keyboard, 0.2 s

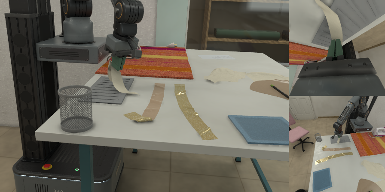R -85 220 930, -21 95 23, -75 0 -67, 1. Camera 1067, 1 33 94, 100 -3 0

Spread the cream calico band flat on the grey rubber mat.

> d5 f6 i6 e3 j1 x1
